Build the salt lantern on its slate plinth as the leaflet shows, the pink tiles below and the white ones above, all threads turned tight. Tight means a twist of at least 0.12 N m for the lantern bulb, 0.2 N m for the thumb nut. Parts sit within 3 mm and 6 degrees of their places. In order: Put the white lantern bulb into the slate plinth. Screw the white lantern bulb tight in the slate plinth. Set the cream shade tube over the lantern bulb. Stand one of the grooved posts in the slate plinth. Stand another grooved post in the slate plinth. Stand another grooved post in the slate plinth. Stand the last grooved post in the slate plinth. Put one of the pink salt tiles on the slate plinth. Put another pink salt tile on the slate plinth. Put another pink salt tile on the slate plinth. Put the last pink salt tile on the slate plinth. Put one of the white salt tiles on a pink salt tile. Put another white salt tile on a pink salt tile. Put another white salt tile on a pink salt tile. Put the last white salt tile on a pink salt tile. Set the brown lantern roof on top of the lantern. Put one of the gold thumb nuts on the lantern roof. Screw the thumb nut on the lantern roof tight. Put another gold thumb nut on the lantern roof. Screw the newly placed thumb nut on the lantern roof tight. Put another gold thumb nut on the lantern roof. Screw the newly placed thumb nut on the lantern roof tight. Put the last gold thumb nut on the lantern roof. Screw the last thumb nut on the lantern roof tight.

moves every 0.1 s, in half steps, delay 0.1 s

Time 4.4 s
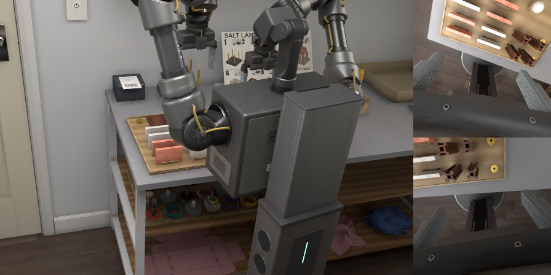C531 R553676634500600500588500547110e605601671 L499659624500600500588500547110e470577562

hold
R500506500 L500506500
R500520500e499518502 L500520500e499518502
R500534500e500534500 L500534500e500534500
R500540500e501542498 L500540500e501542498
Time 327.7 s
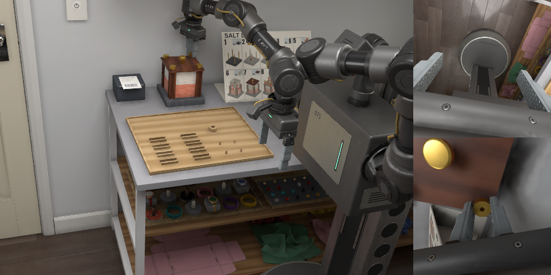C531 R494700756500600500437500578024e536634701 L553668521500600500466500594110e611587484

R500500500500620500500
R500500500500620500500e478530496
R501500498500620500500e490518500
R501500498500620500500e497506500
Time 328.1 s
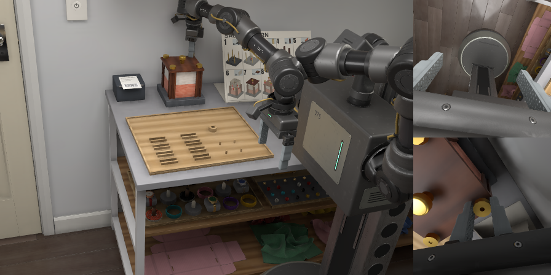C531 R494700756500600500521500598024e531641700 L553668521500600500466500594110e611586484

R501500498500620500500e502500501
R501500498500620500500e503496500
R500502497500604500510e500500500
R500500497500522500500
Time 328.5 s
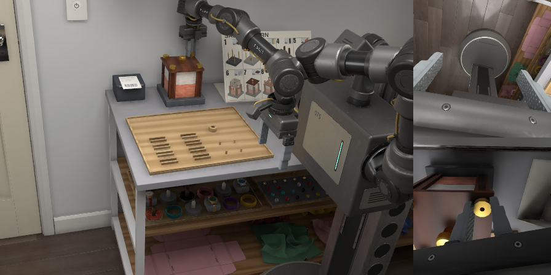C531 R494700756500600500589500546024e531642700 L553668521500600500466500594110e611587484

R500500497498432499500
R500500500500386500500
R502498501500380500500
R501498498500380500500
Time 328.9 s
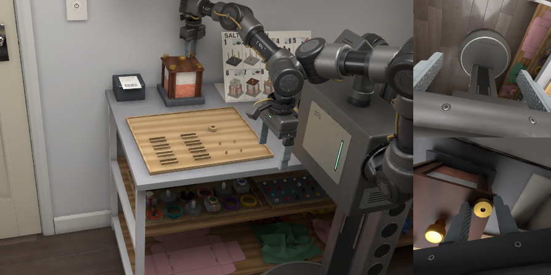C531 R494701756500600500558500582034e534638700 L553668521500600500466500594110e610586484

R500498500500380500500
R500498500500380500500
R500498500500380500500
R500498500502382501500
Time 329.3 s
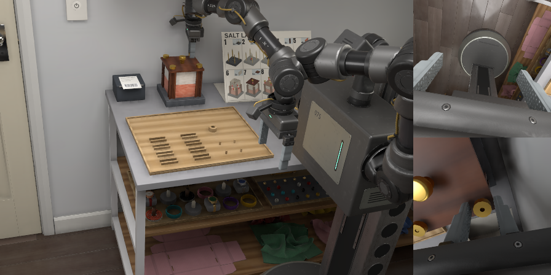C531 R494701756501600500472501596034e538631700 L553668521500600500466500594110e611586484

R500498500499398502479
R501498498500480500500
R500500500500570500500
R500500500502612501500
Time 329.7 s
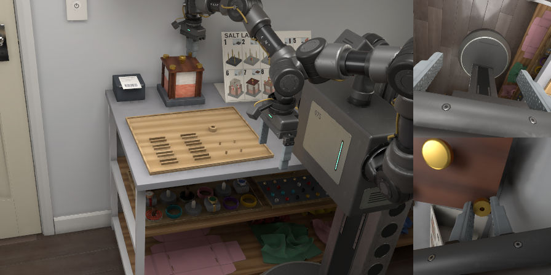C531 R494700756501600500437500578024e540628699 L553668521500600500466500594110e611586484

R500500500502622501500
R500500500500624500500
R500500500500622500500e483528502
R498500499500620500500
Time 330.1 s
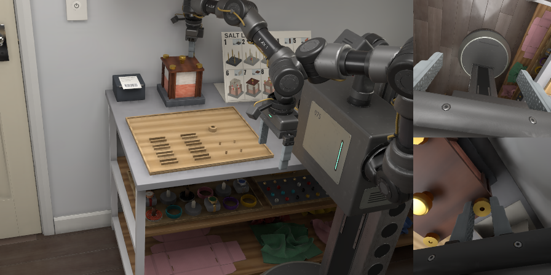C531 R494700756500600500521500598024e537633700 L553668521500600500466500594110e611586484

R498500499500622500500
R500500500500620500500
R498500499502604501510
R498500499502520501500
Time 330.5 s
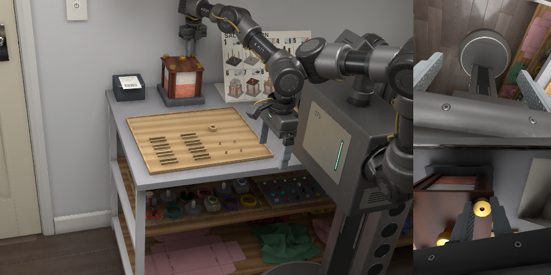C531 R494700756500600500589500546024e532640700 L553668521500600500466500594110e611587484

R500500500500432500500
R503500500500388500500
R503498500500378500500
R500498500500380500500
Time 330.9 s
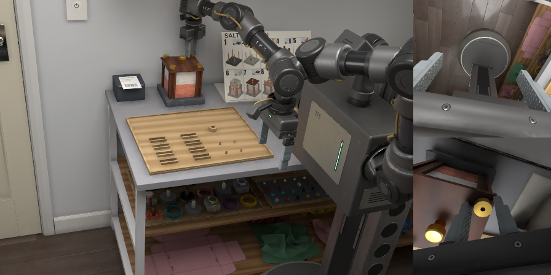C531 R494701756500600500558500582034e534637700 L553668521500600500466500594110e611587484

R500498500500382500500
R500500500500380500500
R500500500500380500500
R500498500500380500500
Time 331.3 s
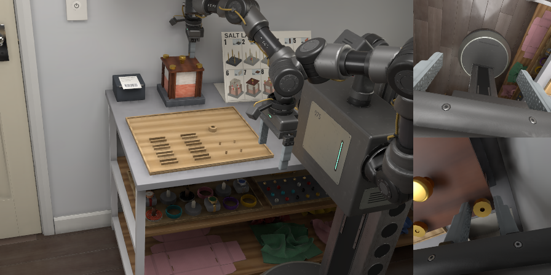C531 R494701756501600500472500596034e538631700 L553668521500600500466500594110e611587484

R500498500499398502479
R500498500500482503500
R500500500502570501500
R500500500500612500500
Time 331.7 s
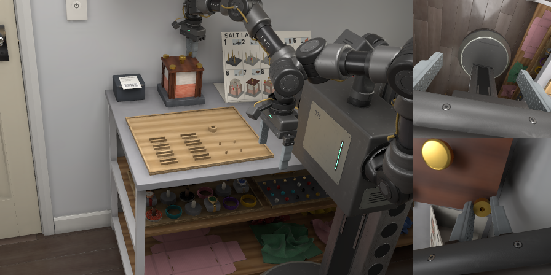C531 R494700756500600500437500578024e540628700 L553668521500600500466500594110e611587484

R500500500500620500500
R500500500500622500500
R500500500500622500500
R501500498500622500500
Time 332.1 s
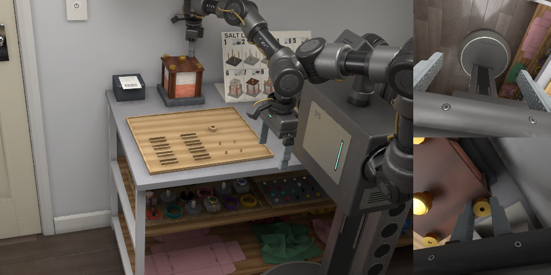C531 R494701756500600500521500598024e537633700 L553668521500600500466500594110e611587484

R501500498500620500500
R501500498500620500500
R501500498500604500510
R500500497500522500500
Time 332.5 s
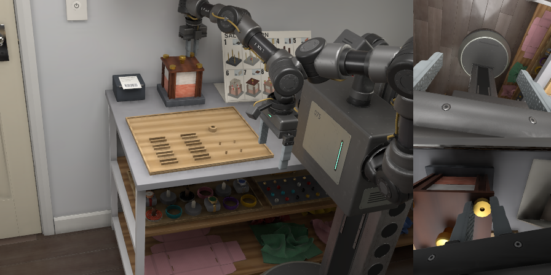C531 R494701756500600500589500546024e532640700 L553668522500600500466500594110e611587484

R500500497500430500500
R501498498500386500500
R502498501500380500500
R500498500500380500500
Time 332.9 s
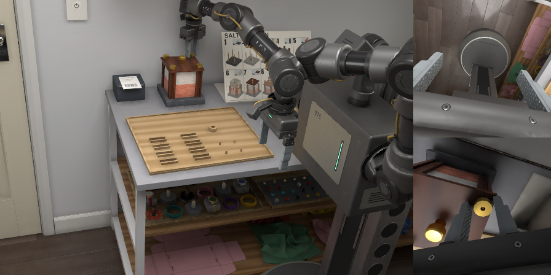C531 R494701756500600500558500582034e534638700 L553668521500600500466500594110e611587484

R500500500500380500500
R500500500502382501500
R500498500502382501500
R500498500500382500500
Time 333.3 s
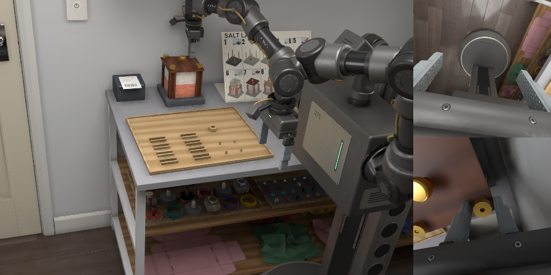C531 R494701756500600500473500596034e538631700 L553668521500600500466500594110e611587484

R500498500500396500479
R500500500500480500500
R500498500502570501500
R500500500500614500500
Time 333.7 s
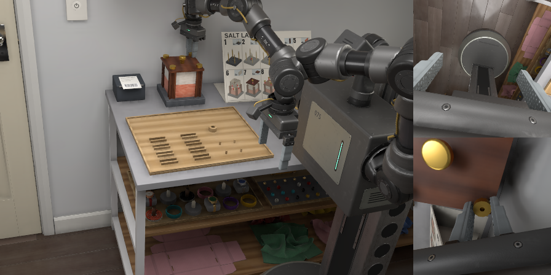C531 R494701756500600500437500578024e540628699 L553668521500600500466500594110e611587484

R500500500500622500500
R500500500500622500500
R500500500500622500500e485526503
R501500498500620500500
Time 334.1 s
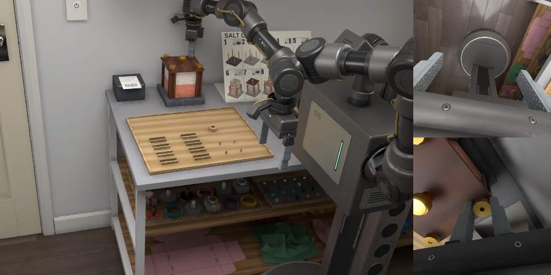C531 R494701756500600500521500598024e537633700 L553668521500600500466500594110e611587484

R501500498500620500500
R501500498500620500500
R500500497500612500510
R500500497500572500500
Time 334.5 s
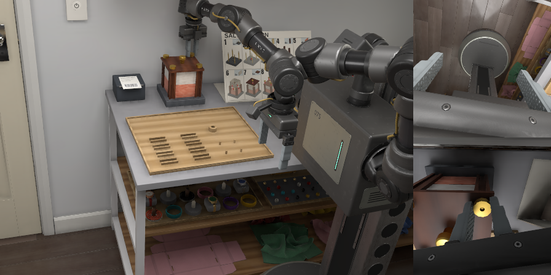C531 R494701756500600500589500545024e532640700 L553668522500600500466500594110e611586484

R500500497500528500500
hold
hold
hold
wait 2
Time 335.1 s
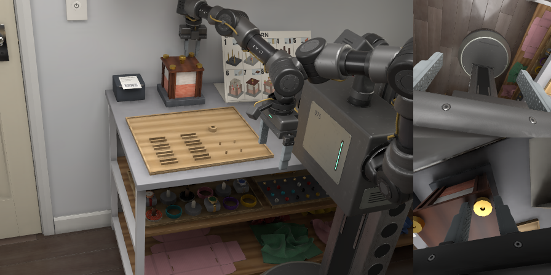C531 R494701756500600500597500525034e530643700 L553668521500600500466500594110e611586484

R500498500500450500500
R500498500500400500500
R501498498500380500500
R503498500502380501500
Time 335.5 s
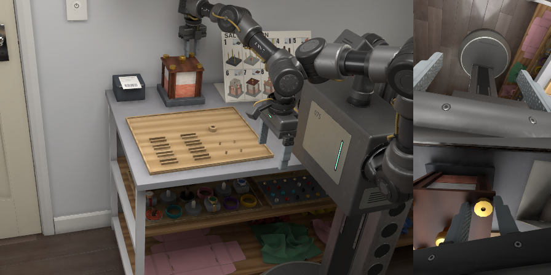C531 R494701756500600499575500566034e532640700 L553668521500600500466500594110e611586484

R502500501502382501500
R500500500500382500500
R500500500500380500500
R500498500500378500500
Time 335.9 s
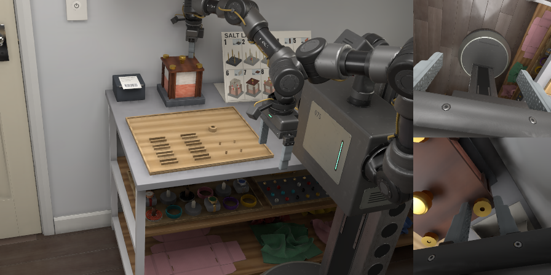C531 R494701756500600500496500600034e537632700 L553668521500600500466500594110e611586484

R500498500500380500500
R500498500500398500479
R500500500500480500500
R500500500502570501500
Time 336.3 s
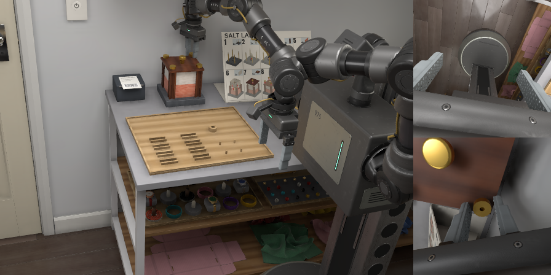C531 R494701756501600500428501569033e540628699 L553668521500600500466500594110e611586484

R500500500502612501500
R500500500500620500500
R500500500500622500500
R498500499500622500500
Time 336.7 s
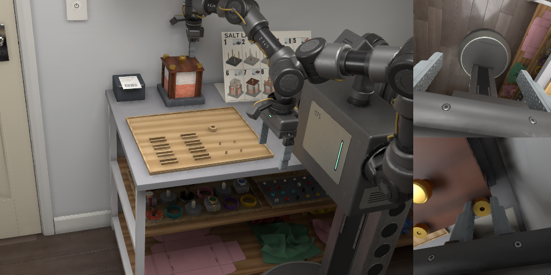C531 R494701756500600500499500600024e538631700 L553668521500600500466500594110e611586484

R498500499500620500500
R500500500500620500500
R500500500500622500500
R501500498502606501510
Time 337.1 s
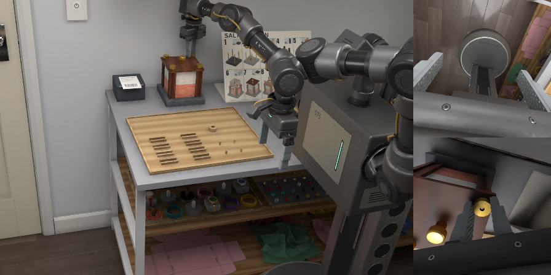C531 R494701756500600499578500563024e533639700 L553668521500600500466500594110e611586484

R500500497502522501500
R498500499500432500500
R500498500500386500500
R501498498500378500500
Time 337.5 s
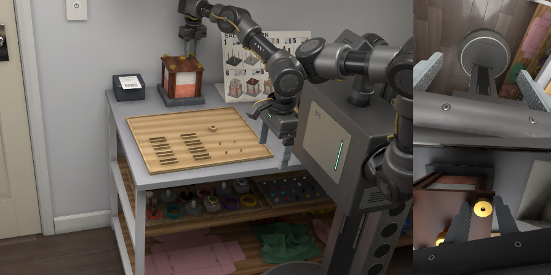C531 R494701756500600500575500566034e532640700 L553668521500600500466500594110e611586484

R500500500500380500500
R500500500500382500500
R500498500502380501500
R502498501502380501500
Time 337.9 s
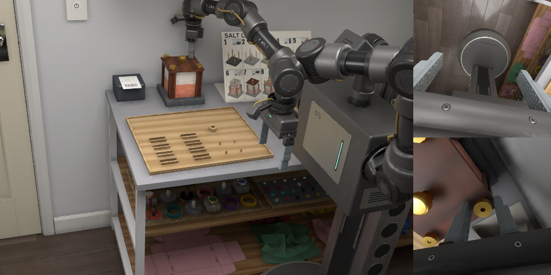C531 R494701756500600500495500600034e537633700 L553668521500600500466500594110e611586484

R500498500500382500500
R500500500500398500479
R500500500500480500500
R500498500500568500500
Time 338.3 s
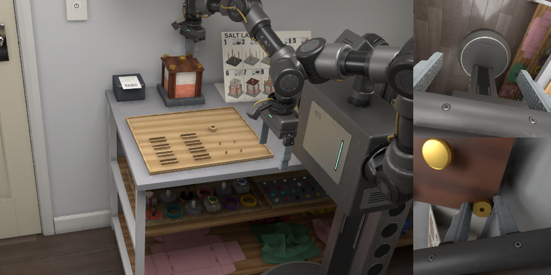C531 R494701756500600500428500569030e540628700 L553668521500600500466500594110e611586484

R500498500500614500500
R500498500502622501500
R500498500500624500500
R498498499500624500500
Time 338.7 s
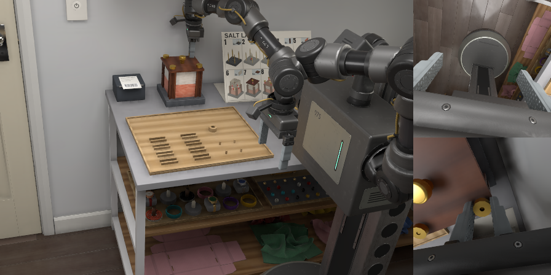C531 R494701756500600500499500600024e538632700 L553668521500600500466500594110e611586484

R498498499500622500500e480528500
R498498499500622500500
R500498500500622500500
R500498500500606500510
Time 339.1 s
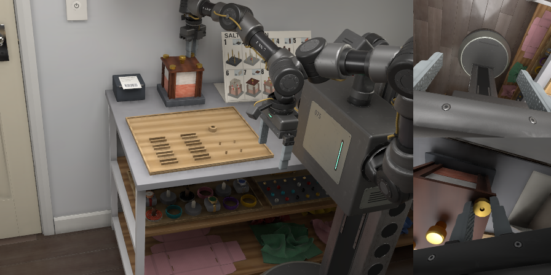C531 R494701756500600499578500563024e533638700 L553668521500600500466500594110e610586484

R498498499502522501500
R498498499502432501500
R498498499500388500500
R500500500500380500500
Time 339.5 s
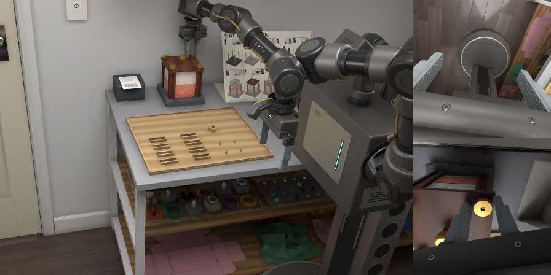C531 R494701756500600500576500565034e532640700 L553668521500600500466500594110e610586484

R501500498500378500500
R503498500502380501500
R502498501502382501500
R500500500500382500500
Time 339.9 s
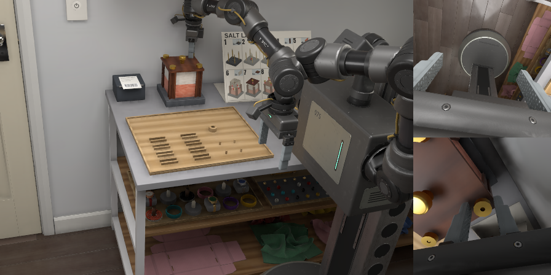C531 R494701756500600500496500600034e537632701 L553668521500600500466500594110e610586484

R498500499500380500500
R500500500500396500479
R502498501500480500500
R500498500500570500500
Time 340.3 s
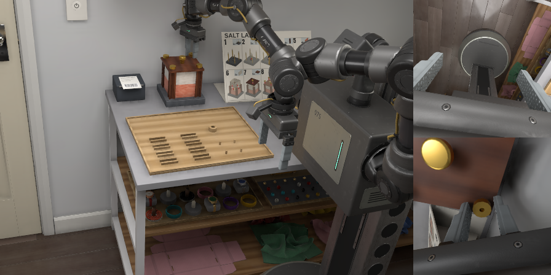C531 R494701756501600500428501569027e540628700 L553668521500600500466500594110e610586484

R498498499502612501500
R498498499502622501500
R498498499500624500500
R498498499500622500500
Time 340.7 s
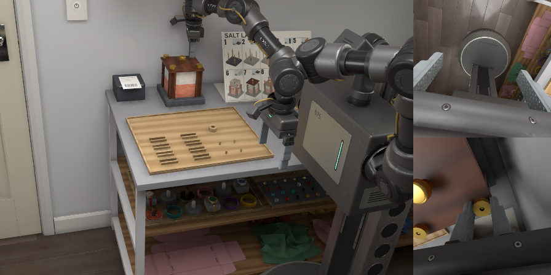C531 R494701756500600500499500600024e538631701 L553668521500600500466500594110e610586484

R498498499500620500500
R498498499500622500500
R498498499502624501500
R498498499502608501510
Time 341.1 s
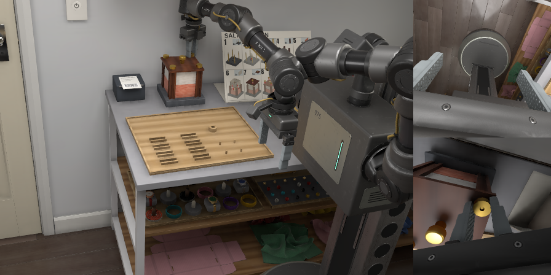C531 R494701756500600499577500564024e533639700 L553668522500600500466500594110e610586484

R500498500502524501500
R500498500500432500500
R500498500500390500500
R500500500500382500500
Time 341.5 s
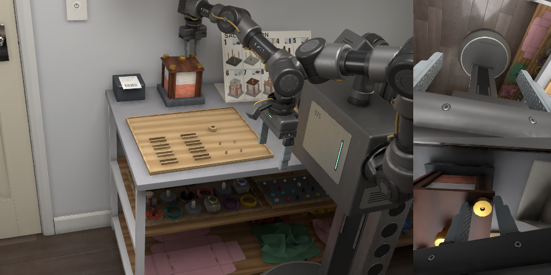C531 R494701756500600500575500566034e532640700 L553668521500600500466500594110e610586484

R500500500502380501500
R500500500500378500500
R500498500500380500500
R500498500500382500500
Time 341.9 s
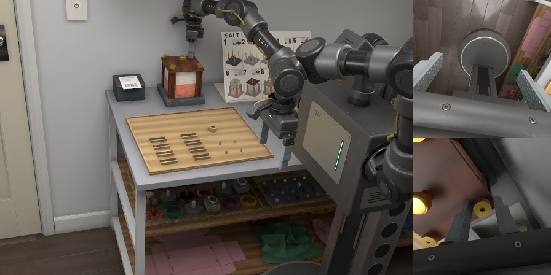C531 R494701756501600500495500600034e537633701 L553668521500600500466500594110e610586484

R500498500499382502500
R501498498500388500479
R501500498502428501500
R500500500502472501500
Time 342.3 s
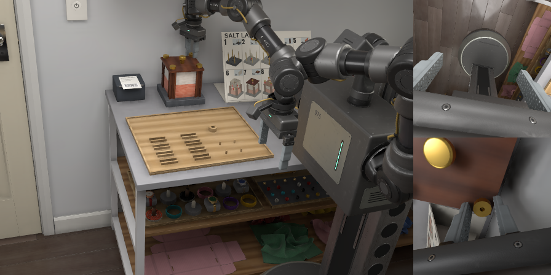C531 R494701756501600500423501564031e540628700 L553668521500600500466500594110e610586484

hold
hold
hold
hold
R500498500500550500500
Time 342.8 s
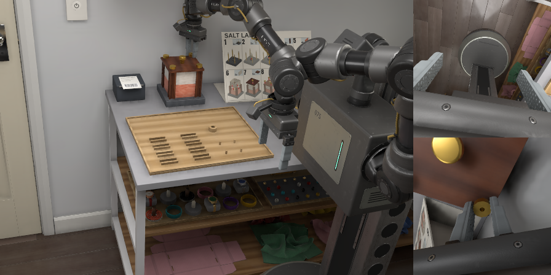C531 R494701756500600500420500560024e540627699 L553668521500600500466500594110e610586484

R500498500500600500500
R500498500500620500500
R500498500500620500500
R500498500500622500500
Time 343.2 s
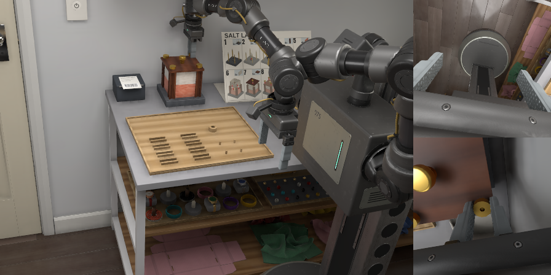C531 R494701756500600500476500597024e539630700 L553668521500600500466500594110e610586484

R500498500500620500500
R501498498500620500500
R501498498500622500500
R501498498500622500500
